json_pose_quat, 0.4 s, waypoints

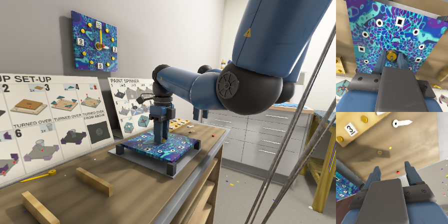R 397 -317 950, 0 0 -100, -30 -95 0, 70. L 438 -6 922, 0 0 -100, -2 100 0, 33. Base. Camera 145 461 1136, 49 -85 -21, -86 -51 5
{"right": {"position": [0.397, -0.317, 0.950], "rotation": [0.000, -0.988, 0.153, -0.002], "gripper": 0.070}, "left": {"position": [0.438, -0.006, 0.922], "rotation": [0.002, 0.012, -1.000, 0.000], "gripper": 0.033}, "base": [0.000, 0.000, 0.000]}

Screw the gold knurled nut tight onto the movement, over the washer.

{"left": {"rotation": [0.000, 0.445, -0.896, 0.000]}}
